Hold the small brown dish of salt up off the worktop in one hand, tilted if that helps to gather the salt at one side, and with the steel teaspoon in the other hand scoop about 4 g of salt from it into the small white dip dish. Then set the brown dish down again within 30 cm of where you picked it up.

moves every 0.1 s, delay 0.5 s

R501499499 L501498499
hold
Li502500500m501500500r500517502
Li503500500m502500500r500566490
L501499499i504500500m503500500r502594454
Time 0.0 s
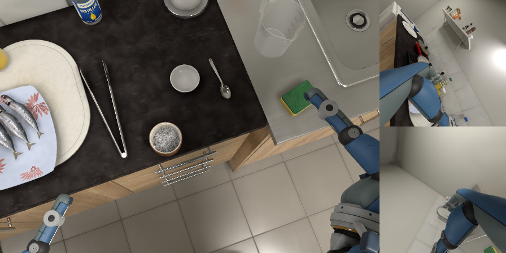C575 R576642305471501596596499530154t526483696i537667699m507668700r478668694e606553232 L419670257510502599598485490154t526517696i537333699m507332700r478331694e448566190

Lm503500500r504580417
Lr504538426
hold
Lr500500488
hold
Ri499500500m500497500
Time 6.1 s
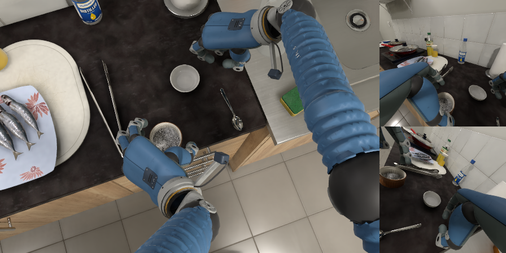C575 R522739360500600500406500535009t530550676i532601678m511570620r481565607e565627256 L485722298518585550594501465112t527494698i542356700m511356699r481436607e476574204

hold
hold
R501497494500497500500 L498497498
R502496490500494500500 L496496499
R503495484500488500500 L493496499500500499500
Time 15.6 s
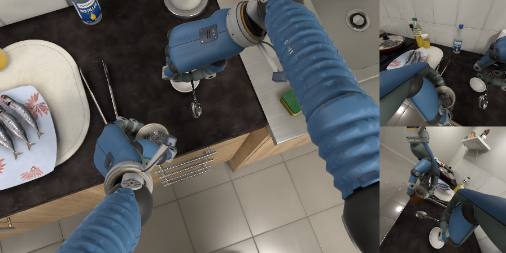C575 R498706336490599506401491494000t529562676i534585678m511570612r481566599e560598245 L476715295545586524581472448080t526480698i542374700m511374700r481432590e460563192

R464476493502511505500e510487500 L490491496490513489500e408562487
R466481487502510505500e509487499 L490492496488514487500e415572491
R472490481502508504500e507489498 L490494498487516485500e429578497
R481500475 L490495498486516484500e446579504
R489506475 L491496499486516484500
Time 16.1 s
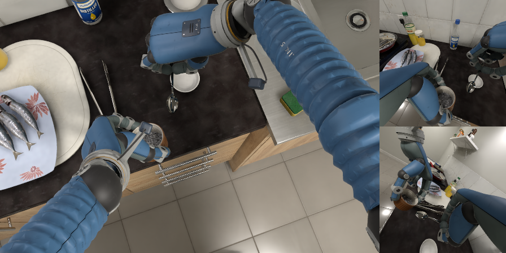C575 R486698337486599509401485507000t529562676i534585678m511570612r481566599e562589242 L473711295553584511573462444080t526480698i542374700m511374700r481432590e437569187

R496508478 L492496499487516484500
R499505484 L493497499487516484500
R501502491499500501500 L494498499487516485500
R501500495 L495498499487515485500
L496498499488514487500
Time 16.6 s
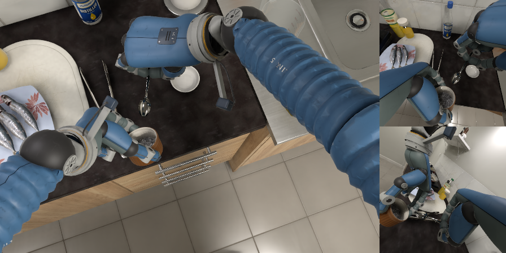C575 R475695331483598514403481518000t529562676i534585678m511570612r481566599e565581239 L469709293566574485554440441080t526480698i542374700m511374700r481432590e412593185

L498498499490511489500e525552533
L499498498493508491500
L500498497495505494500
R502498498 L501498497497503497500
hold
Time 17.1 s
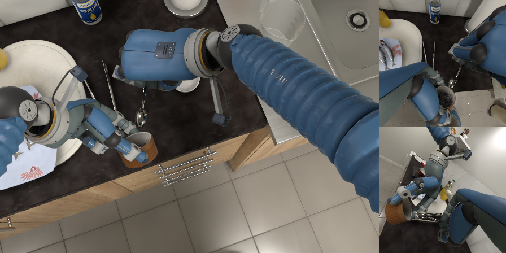C575 R474697327482598513404480518000t529562676i534585678m511570612r481566599e566579238 L466707291572555458528421445080t526480698i542374700m511374700r481432590e412614194

hold
hold
hold
hold
hold
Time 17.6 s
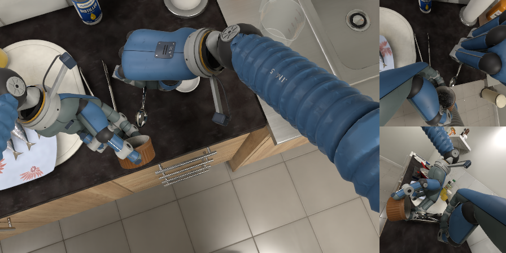C575 R474697327482598513404480518000t529562676i534585678m511570612r481566599e566579238 L466706290573545448517415449080t526480698i542374700m511374700r481432590e416623199

R503497498
hold
R504496498
hold
hold
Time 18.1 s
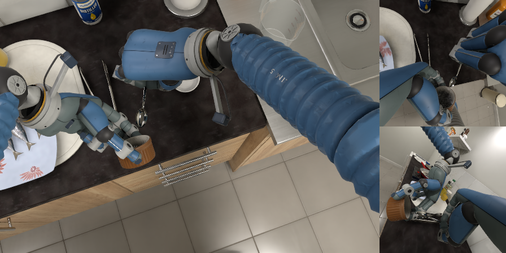C575 R474697327482598513404480518000t529562676i534585678m511570612r481566599e566579238 L466707291573545448517415449080t526480698i542374700m511374700r481432590e416623200

R502498499
hold
hold
hold
hold
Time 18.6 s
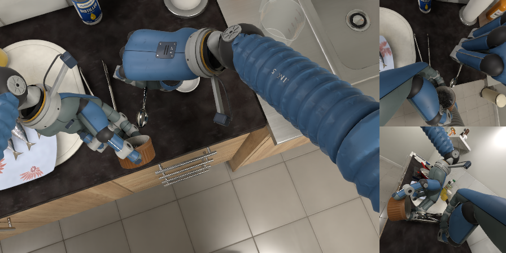C575 R474696327482598513404480518000t529562676i534585678m511570612r481566599e566579238 L466706290573545448517415449080t526480698i542374700m511374700r481432590e416623200

R502498498502503498500e494508502
R501499498503506494500e490505496
R500499496504510489500e477502484
R499500495505512486500e463503472
R497503489506512485500e457504467
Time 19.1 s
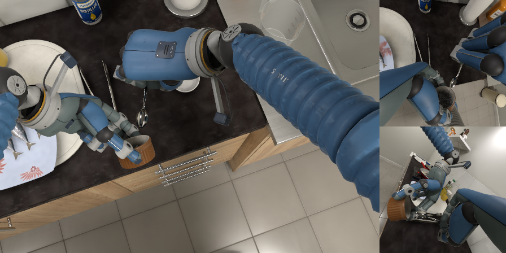C575 R474696327482598513404480518000t529562676i534585678m511570612r481566599e566579238 L466707291573545448517415449080t526480698i542374700m511374700r481432590e416623200

R496506484506511487500e460506468
R496509478505507491500e474504479
R497510475504504495500e488502490
R497510474e500501500
R497510474502500499500e504502505
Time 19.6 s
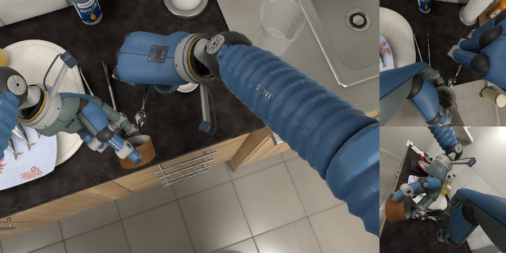C575 R475697327494598517404490527000t529562676i534585678m511570612r481566599e562576233 L466706291572545448517415449080t526480698i542374700m511374700r481432590e416623200

R496510474
R496509475501499500500
R497508479
R498506484
hold
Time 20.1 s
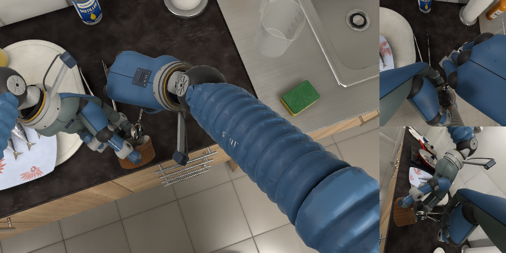C575 R473701318506597523406498534000t529562676i534585678m511570612r481566599e556572224 L466707291573545448517415449080t526480698i542374700m511374700r481432590e417623200

R502502496497500501500
R503503498493500502500
R505504500489499503500
R506505501486499503500
R506505502485499504500 Lt503483499m500509498
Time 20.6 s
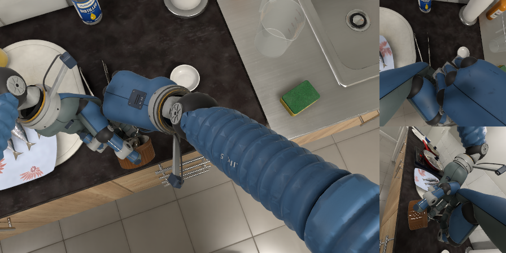C575 R471704311506597525406497534000t529562676i534585678m511570612r481566599e558571224 L466707290573545448517415449080t526480698i542374700m511374700r481432590e416623199

R506505502485500504500
R505505500485500504500
R505505500484501505500
R505506498483501505500
R506506498482501505500e508536532
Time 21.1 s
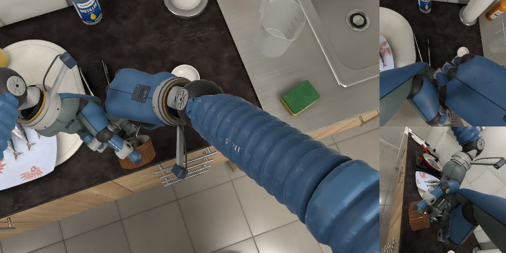C575 R472707311503599511406499533000t529562676i534585678m511570612r481566599e558574228 L466707291573545448517415449080t526480698i542374700m511374700r481432590e417623200

R505506498482500505500
R506505501485500505500
R506503504488500504500
R507499509
R507495514497501502500
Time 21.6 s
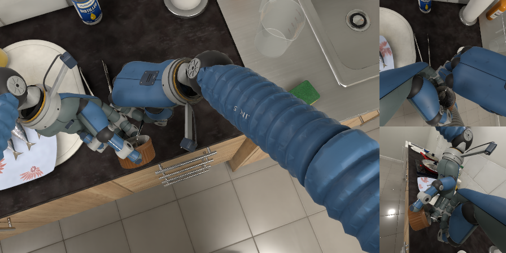C575 R472709309497599489406501534000t529562676i534585678m511570612r481566599e560582236 L466706290573546448517416449080t527480698i542374700m511374700r481432590e416623199

R508493518500501501500
R508493522
R509495525501501500500
R509496529 Lt500483498
R509497528
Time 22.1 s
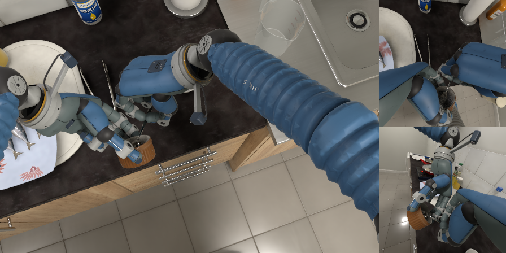C575 R474711311493596474406502533000t529562676i534585678m511570612r481566599e564591244 L466707291573546448517416449080t527480698i542374700m511374700r481432590e416622199

R509498523
R507498514
hold
hold
hold
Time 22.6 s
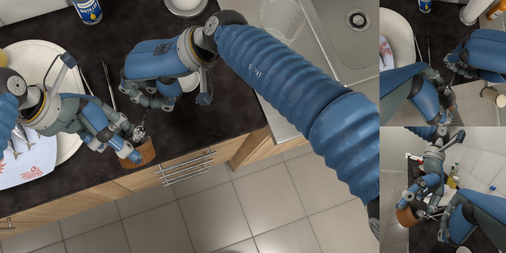C575 R477709321493596474406502534000t529562676i534585678m511570612r481566599e565597248 L466707291573546448517416449080t527480698i542374700m511374700r481432590e416622199

R502498499
hold
hold
hold
Re493520503
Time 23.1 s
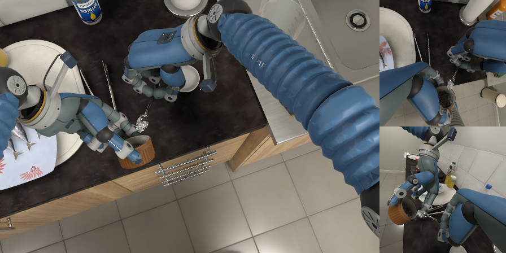C575 R478709325493596475406502534000t529562676i534585678m511570612r481566599e565600249 L466706290573545448517415449080t527480698i542374700m511374700r481432590e416622199

Re489521501
R503499500
R506500503501501500500 L500498498501498501500
R511503509501502500500 L497498497503496503500
R518506516501505500500 L494498496506494506500
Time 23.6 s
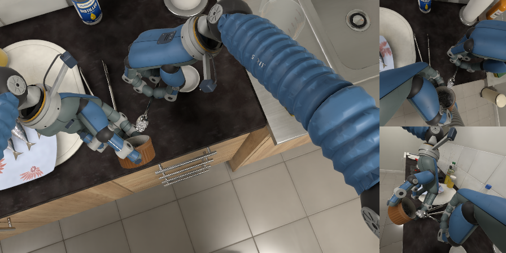C575 R478709325493596475406502534000t529562676i534585678m511570612r481566599e565600249 L466707291573545448517415449080t527480698i542374700m511374700r481432590e416623199

R526509524501507500500 L491497494509491509500
R532512532501509501500 L489498493511488511500
R537515538502510501500e519531522 L487497492513486512500
R539516541502511501500e521532522 L486497492513485513500
R541516542503512500500e521532521 L486497491514485513500e481470469
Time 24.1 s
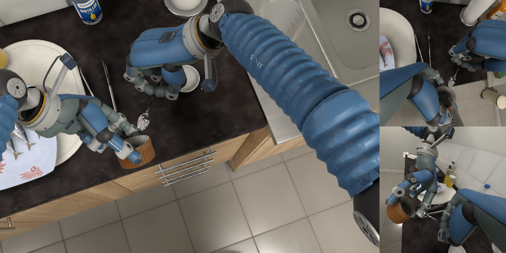C575 R480710327492597476407502536000t529562676i534585678m511570612r481566599e564601249 L465707290573548451520417448080t527480698i542374700m511374700r481432590e414620197

R541517541503512500500 L486498491513485513500
R541517541504512500500 L487499491514485513500
R541517541504512501500 L487500491513485513500
R540517541504512501500 L488501491513485514500
R540516541504512500500 L488504491513485514500
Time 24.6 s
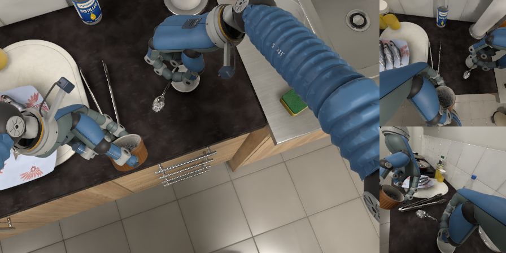C575 R492716342489597478412501547000t529562676i534585678m511570612r481566599e571606255 L460708289570566474542431441080t527480698i542374700m511374700r481432590e403606182

R537515537504511499500 L489507491512486514500
R530510530506509498500 L490509492511487512500
R522506521508507496500 L491509492510488511500e538469518
R514502513510505494500 L491510492509489511500e531482519
R507499506513503491500e487491493 L491511491509489511500e519496518
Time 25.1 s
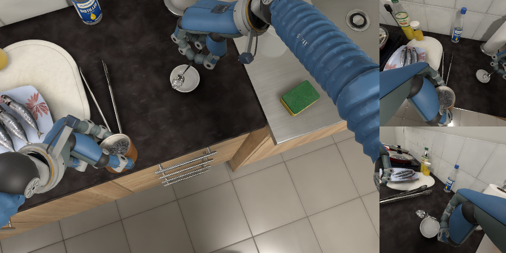C575 R507723358486597483420499560000t529562676i534585678m511570612r481566599e578614260 L453710288560580502565452441080t527480698i542374700m511374700r481432590e403589172

R502495501515502489500 L491513491509488512500e507510517
R498492496517501487500 L491514492510487512500e499521519
R496490492518501485500 L491515493512486512500e497528521
R495490490519500483500 L491514494512486511500e498530524
R494489489520500482500 L493512495511488510500
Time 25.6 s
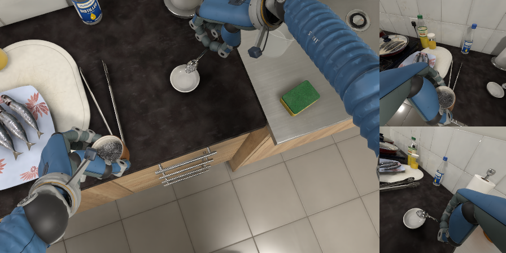C575 R516727368489599492426497567000t529562676i534585678m511570612r481566599e579615261 L448715287546586524580472447080t527480698i542374700m511374700r481432590e414576174

R493488487520500482500 L495509497509491507500
R493487486520500482500 L497506498506494505500
R493487485520500482500
R492487485519499483500
R493488488516499487500
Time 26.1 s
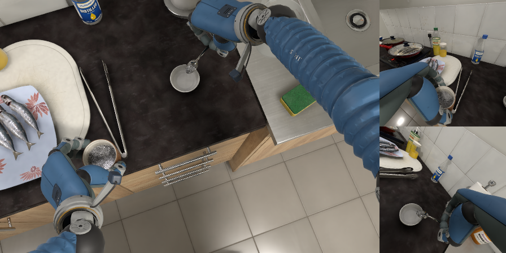C575 R515725368508598516426495567000t529562676i534585678m511570612r481566599e569601252 L443720285526586543591493460080t526480698i542374700m511374700r481432590e413583179

R497492489512499489500e468511477
R502495490508500491500e481510488
R505499490506501492500e486510492
R504499490506501492500e487510493
R502498488507500492500e485510492
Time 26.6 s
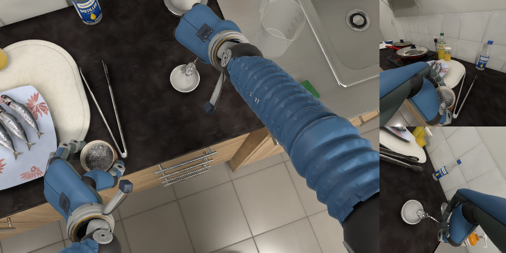C575 R512720365528587540425494566000t529562676i534585678m511570612r481566599e554594238 L442722285520585549593499464080t526480698i542374700m511374700r481432590e414587183

R494495485511500489500e488510494
R491493483515500487500e490511496
R488492481518500484500e491515499
R487492480519500483500e493519503
R487492479520500483500e494524507
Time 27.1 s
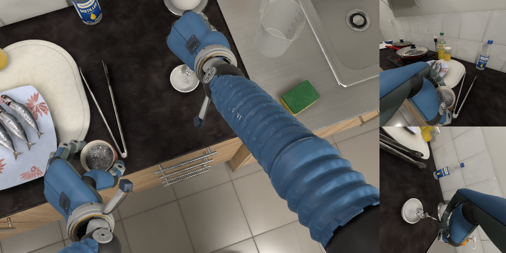C575 R511718363537579549425495566000t529562676i534585678m511570612r481566599e550593235 L442722286520585549593499464080t526480698i542374700m511374700r481432590e414587183

R487492480519500484500e495528510
R489493482517500485500e496531512
R491493485514500487500e497530512
R494494489511500490500e498528512
R496495492508500493500e498523509
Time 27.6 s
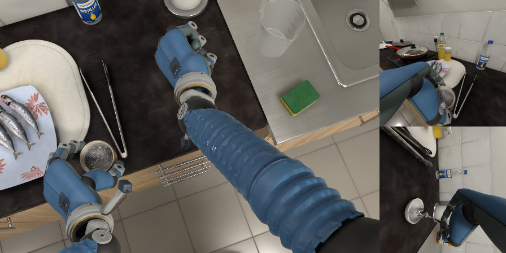C575 R506714358550558564423495564000t529562676i534585678m511570612r481566599e546596232 L442722285520585549593499464080t526480698i542374700m511374700r481432590e414587183

Re498518507
hold
hold
hold
hold
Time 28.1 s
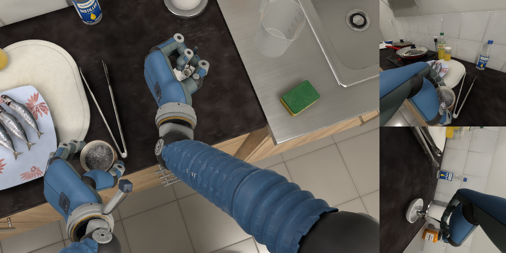C575 R502711353558536574423495563000t529562676i534585678m511570612r481566599e545602234 L442722285520585549593499464080t526480698i542374700m511374700r481432590e414587183

hold
L502497499
L503497499
hold
hold
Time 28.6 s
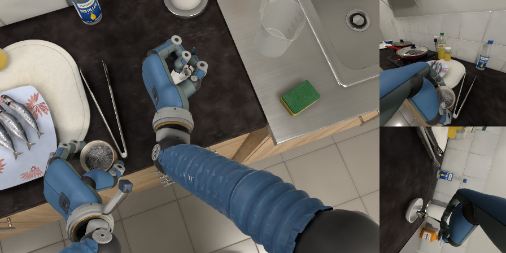C575 R502711353558534574422495563000t529562676i534585678m511570612r481566599e545603235 L442722285520585549593499464080t526480698i542374700m511374700r481432590e414587183

hold
hold
R504496498498499500500e508503509
R506494496495497501500e518493514 L502497500
R511491494489493502500e536477522 L508498502
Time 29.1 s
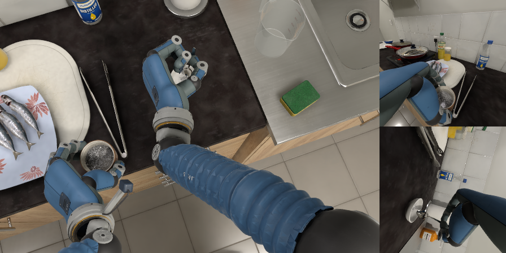C575 R502711353558534574422495563000t529562676i534585678m511570612r481566599e545603235 L442722285520585549593499464080t526480698i542374700m511374700r481432590e414587183

R514489492484489503500e553465528 L517499505
R519490490478486503500e566457530 L533501510501499501500
R522492488473483504500 L548503516
R524499486470482505500 L565505522t502483499
R525505486469481505500 L574507526
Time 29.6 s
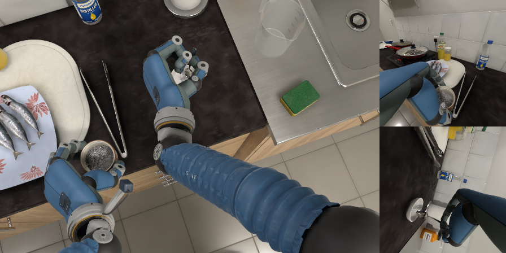C575 R503711352557535574421497562000t529562676i534585678m511570612r481566599e546602236 L442722286520585549593499464080t526480698i542374700m511374700r481432590e414587183

R524510485470482506500 L574508525
R523512486472483505500 L569508523e549521539
R521512487474484505500 L555508518e538521530
R517510489476486505500 L542507513
R515507492478487505500 L530508509
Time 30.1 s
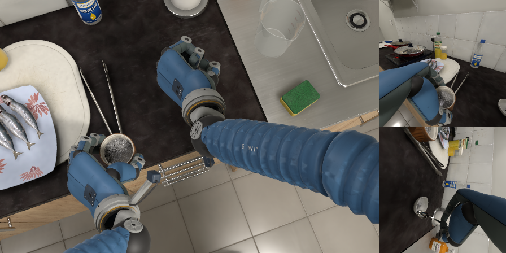C575 R509711347539562568410511541000t529562676i534585678m511570612r481566599e575582246 L460724292519585550594500465080t527480698i542374700m511374700r481432590e427589195

R515507492478487505500 L520508505
R518508491476485504500 L512511503
R522514489473483503500 L506512501
R524518488471482503500 L503512500
R524523489471482503500 L501510500
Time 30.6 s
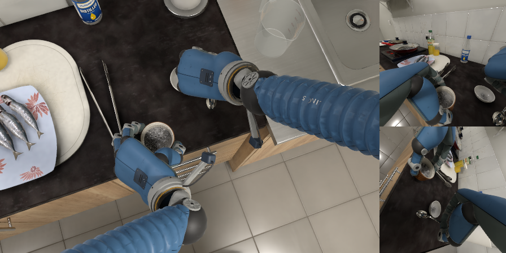C575 R516718342521584549402515515000t529562676i534585678m511570612r481566599e580577245 L481728300518585550594500466080t527480698i542374700m511374700r481432590e443595207

R522527491472483502500 L501507499
R518532493475485502500 L500503498
R514535495479487501500
R510536495484490501500 L499499498
R507533495488493501500
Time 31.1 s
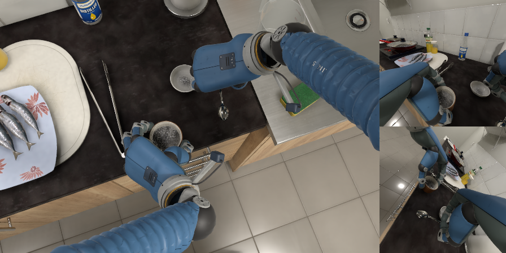C575 R521724337506598521401509487000t529562676i534585678m511570612r481566599e576589250 L484733301518585550594500465080t527480698i542374700m511374700r481432590e445599210

R505527495492496501500
R504520496 L500498498
R502513496
R501507496
R500503496
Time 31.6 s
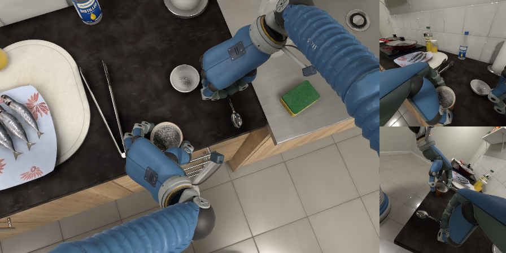C575 R526737334502600493405500468000t529562676i534585678m511570612r481566599e581622263 L484735301519585550594500465080t527480698i542374700m511374700r481432590e445600210

hold
R500500496501500500500
hold
hold
R501498497
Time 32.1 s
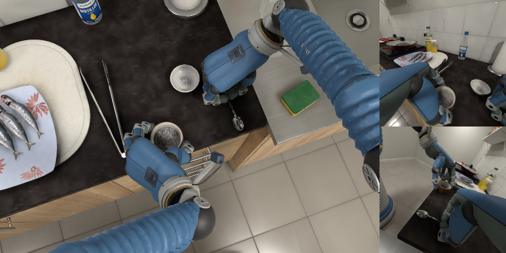C575 R527743334502599489406498467000t529562676i534585678m511570612r481566599e583633265 L484735301519585550594500465080t527480698i542374700m511374700r481432590e446600210

hold
hold
hold
hold
L499498498
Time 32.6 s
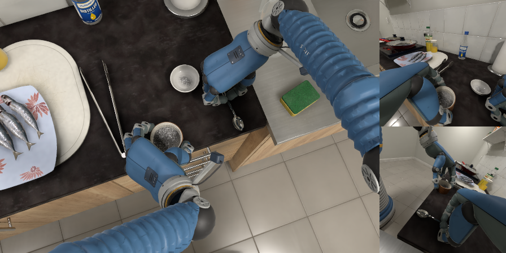C575 R526743334502599490406499467000t529562676i534585678m511570612r481566599e582633265 L484735301519585550594500465080t527480698i542374700m511374700r481432590e445600210

L498498498
hold
hold
hold
hold
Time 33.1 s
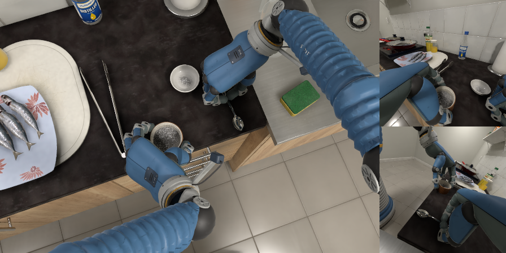C575 R527743334502599490406499467000t529562676i534585678m511570612r481566599e582633265 L484735301519585550594500465080t527480698i542374700m511374700r481432590e445600210

Rt501502499 Lt500490499i500505499m500505499
Rt500501500i500499500 Lt500499500i500501500m500501500
Rt500499500i500501500 Lt500501500i500499500m500499500
Rt500497500i500503500 Lt500502500i500497500m500497500
Rt500496500i500504500 Lt500503500i500496500m500496500
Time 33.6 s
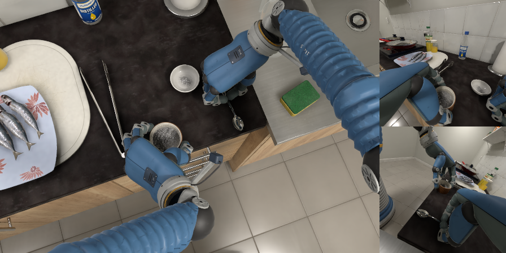C575 R527743334502599490406499467000t529562676i534585678m511570612r481566599e582633265 L484735301519585550594500465080t527480698i542374700m511374700r481432590e445600210

R500497496t500492501i499509500m500500502r500500502 Lt500506500i500492500m500491500r500501503
Rt500487500i498515500m500500504r500499504 L500499498t500514500i500485500m500485500r500502508
Rt500490500r500499505 Lt500510500r501502508
Rm500500504r500499504 Lr501501509
Rm500500503r500499503 L500499499r501501508
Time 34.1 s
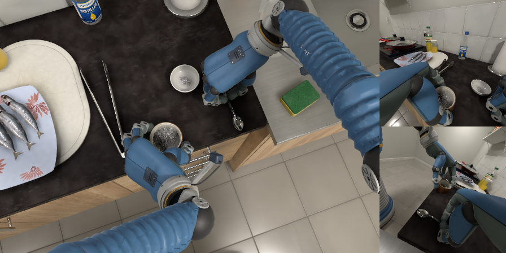C575 R527743334502599490406499467000t529560676i534588678m511570612r481566599e582633265 L484735301519585550594500465086t526483698i542371700m511371700r481432590e445600210

Rm500500503 Lr500502507
Lt500499500
Lt500499500r500501502
L500498498r500500501
R501495497 L500495498
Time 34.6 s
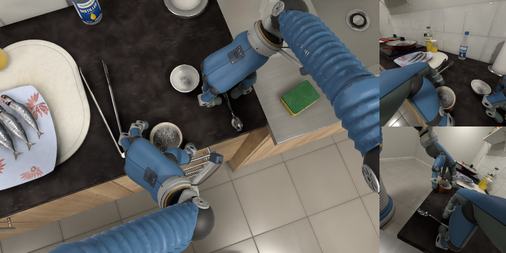C575 R526743334502599490406499467013t529548676i532603678m511570618r481565605e582632265 L484735301519585550594500465112t526495698i542356700m511357700r482434602e445600210

R501490497 L499489497
R501482496 L498480495
R502473495 L497469491
R504465493 L496460486
R510458490e505474500 L494453478
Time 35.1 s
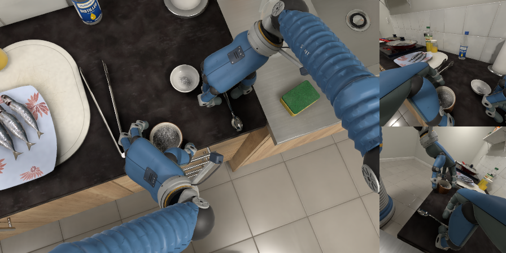C575 R526743334502599490406499467013t529548676i532603678m511570619r481564606e582632265 L484735301519585550594500465112t526494698i542356700m511357700r482436606e445600210

R518454485 L492450470
R529453478 L489450461
R536453474 L488452456e477464466
R538457472 L487457454e476468465
R534463475 L489464459
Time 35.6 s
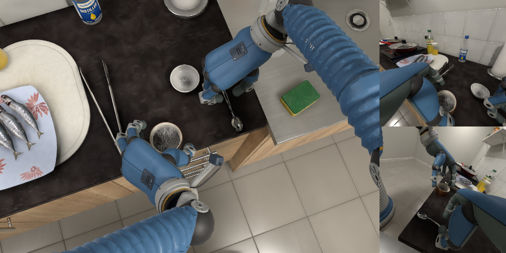C575 R528734333502600490406499467013t529548676i532603678m511570619r481564606e582622264 L483724297519584550594500465112t526494698i542356700m511357700r482436606e443591205

R527472481 L491473468
R518481487 L494482479
hold
hold
R502498498
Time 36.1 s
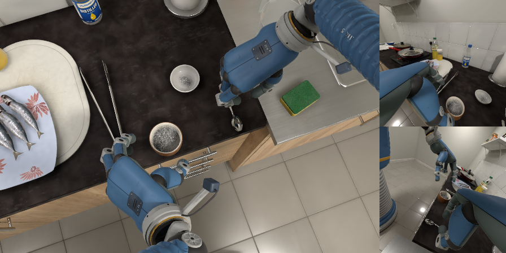C575 R538719325501600492406498467013t529548676i532603678m511570619r481564606e586600259 L479707284519584550594500465112t526494698i542356700m511357700r482436606e437578194

hold
L500498498
hold
hold
hold
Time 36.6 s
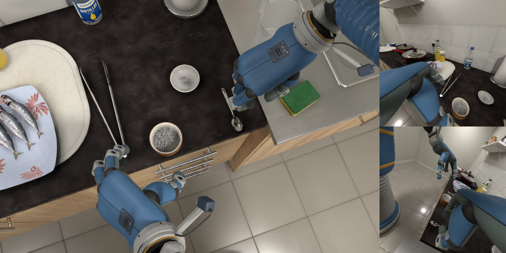C575 R544713322502600490406498467013t529548676i532603678m511570619r481564606e589590256 L477702277519585550594500465112t526494698i542356700m511357700r482436606e433572187

R499499498
hold
hold
R499498498
hold
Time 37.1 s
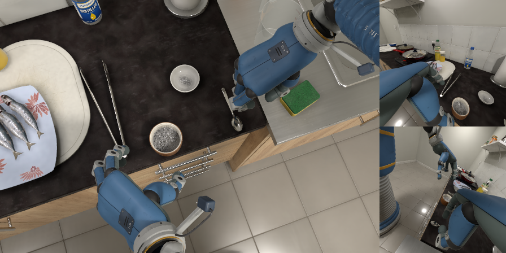C575 R544713321502599490406499467013t529548676i532603678m511570619r481564606e589590256 L477702277519585550594500465112t526494698i542356700m511357700r482436606e433572186

hold
hold
hold
hold
hold
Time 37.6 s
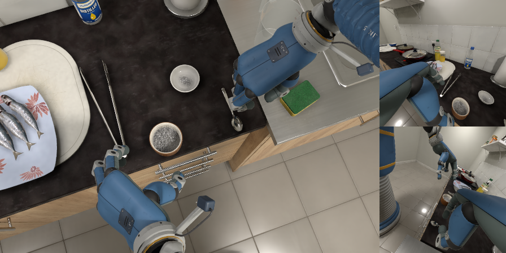C575 R544713321502599490406499467013t529548676i532603678m511570619r481564606e588590256 L477702277519585550594500465112t526494698i542356700m511357700r482436606e433572186

hold
hold
hold
hold
hold
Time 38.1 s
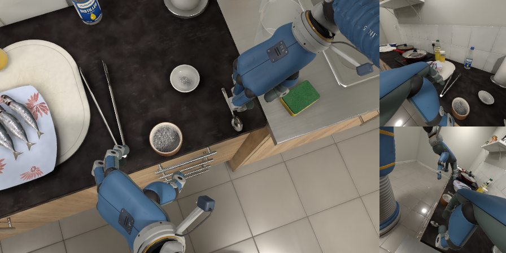C575 R544713321502599490406499467013t529548676i532603678m511570619r481564606e588590256 L477702277519585550594500465112t526494698i542356700m511357700r482436606e433572186

hold
hold
hold
hold
hold
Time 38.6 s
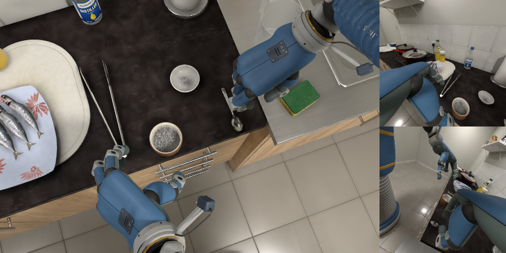C575 R544713321502599490406499467013t529548676i532603678m511570619r481564606e588590256 L477702277519585550594500465112t526494698i542356700m511357700r482436606e433572186

hold
hold
